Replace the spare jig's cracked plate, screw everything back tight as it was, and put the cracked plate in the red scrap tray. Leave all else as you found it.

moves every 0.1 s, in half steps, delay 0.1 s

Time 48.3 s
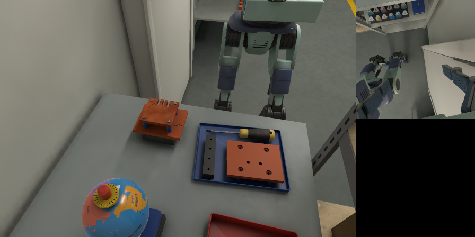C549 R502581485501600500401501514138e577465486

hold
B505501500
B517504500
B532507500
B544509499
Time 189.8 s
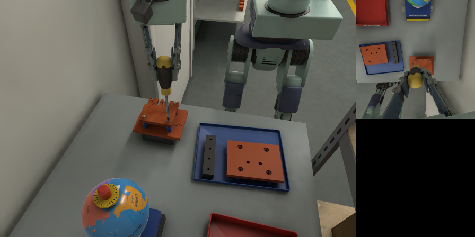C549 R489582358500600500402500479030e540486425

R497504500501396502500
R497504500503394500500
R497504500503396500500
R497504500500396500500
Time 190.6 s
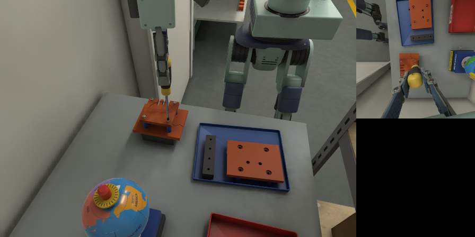C549 R489582357500600500514500401030e532490431

R497494500500470500500
R498486501
R503480500500510500500
R507480499500528497500
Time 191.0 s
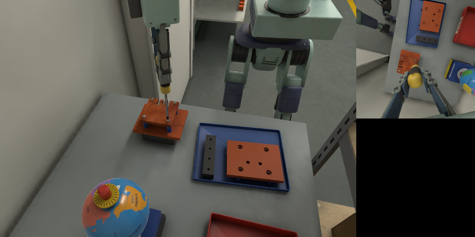C549 R489579357500600500523500403030e532490431

R513484500499552496500
R522490503499574493500
R531494504499582493500
R534502504498582491500
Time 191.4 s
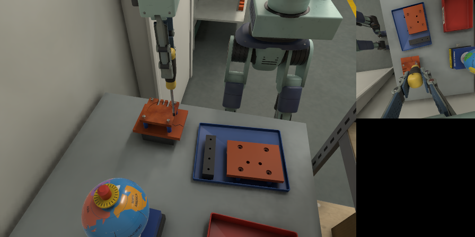C549 R493577358504600498473500404030e536487431

R537506504497582492500
R538510506495584494500
R539510505493584495500e535472518
R539514505492586493500e539470517
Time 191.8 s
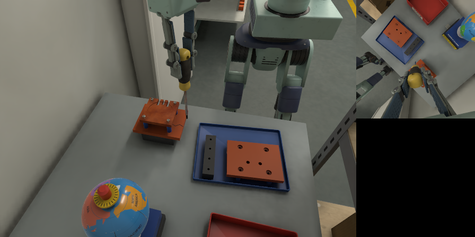C549 R502579359506599491421499439030e544481434

R541516506493584495500e547470511
R541516503493584495500
R542518505493586498500
R541520506492584499500
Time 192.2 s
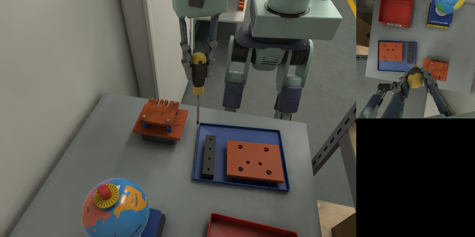C549 R510583360500599484400500500030e555474436

R539522505493582501500
R539522505493584501500
R539522505492584503500
R538524506492584503500
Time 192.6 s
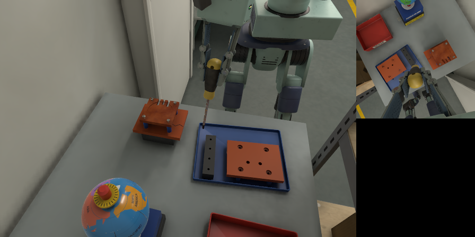C549 R519588361487598483419499559030e567470435

R537526504495582504500
R535528503495582504500
R532530502497584505500
R529532505497584505500
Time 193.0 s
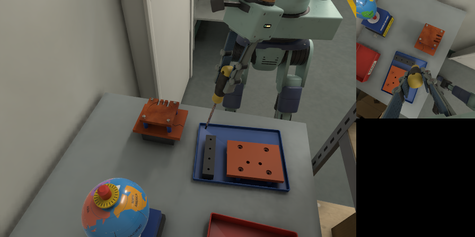C549 R527594362474596492469499595030e574470429

R521530504497576505500
R514526502498560504500
R507522502500536503500
R501516502
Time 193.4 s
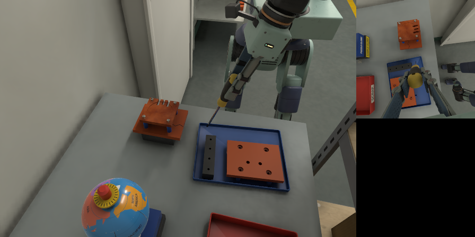C549 R530600363469595505514500599030e576474419

R501508502
hold
hold
R500498500500502500500
hold
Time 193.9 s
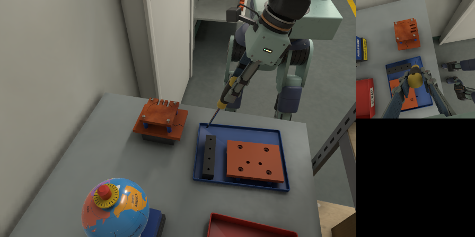C549 R530601363469595504515500599030e576474419

R500500500
hold
hold
R498508501500500500506e490502497
R498516501
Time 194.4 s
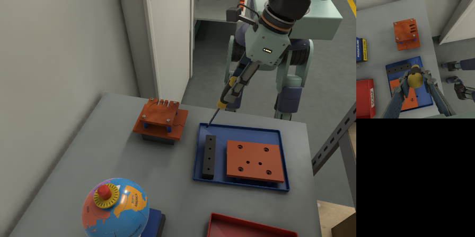C549 R530602363469595505515500599030e575474418

R501526502
R510530500499500496500
R526532497498500491500
R543532494497500487500
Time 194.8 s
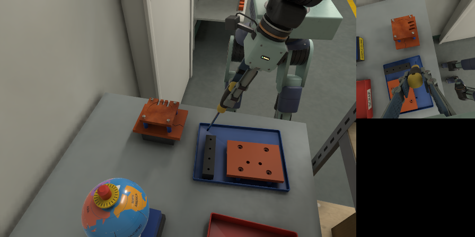C549 R531607363471596504515500599031e574476416

R558546493496498482504
R562554492498500478500
R561558490499500480500
R555564489501500482500
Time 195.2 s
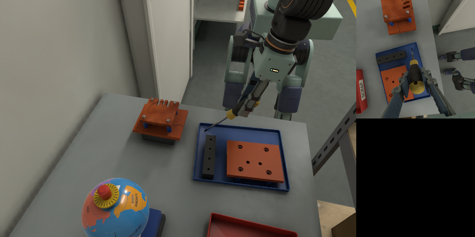C549 R544617362483599503515500599031e571479410

R547568491505500483500
R535564493510502484500
R526560495513502484500
R516552495513500487500e463548463
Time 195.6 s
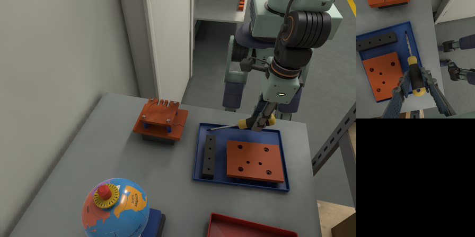C549 R553631360495599509516492598031e566489399

R510542497510500490500e468540472
R504530499507500492500e477530480
R503518500503500495500
R502510499503500498510
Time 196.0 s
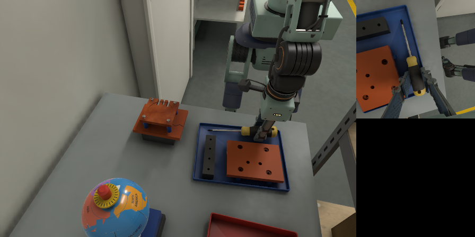C549 R555640359501599517515483597031e561496394

R502504499502500499509
hold
R500502503
R498500501
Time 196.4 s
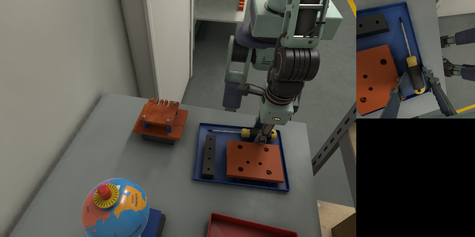C549 R555640359502598518515482597040e561497393

R499488498
R499474496
R499460493
R497454492500500500480
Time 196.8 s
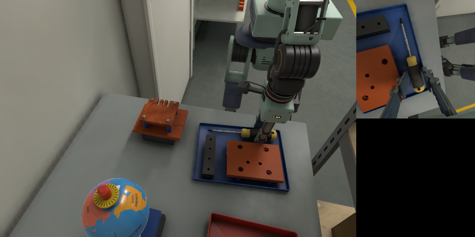C549 R555636359502598517515482597040e561494396

R479450493497502500500
R458452495496502501500
R431452496496502501500
R409454498493504501500
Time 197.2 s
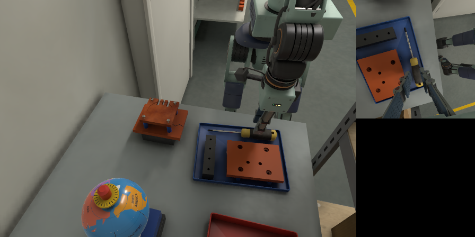C549 R549626357502599515516485598020e560489403

R398460499493504501500e460492537
R396466501494504502500e458500531
R395470499494504502500
R392472502494504502500
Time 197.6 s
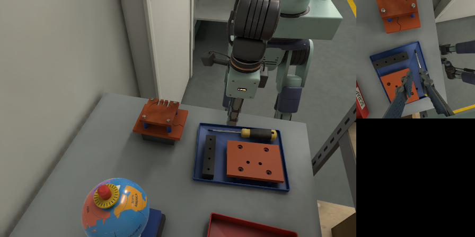C549 R526617357502600510519490598020e551488410

R390476503493504501500
R392482502491504502500
R397490502492504503500
R409498501494504502500
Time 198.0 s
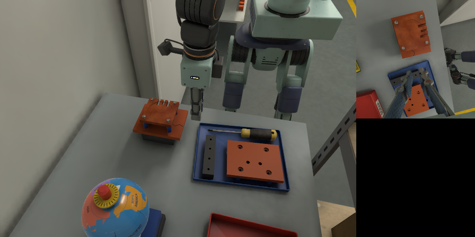C549 R502612357501600504522496597020e542492413

R432510501494502502500
R456518502495502504500
R478518502
R494514499
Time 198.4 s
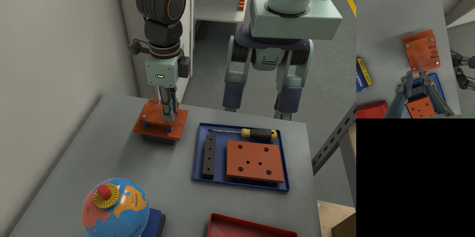C549 R489614357500600500524500597020e537497413

hold
hold
hold
hold
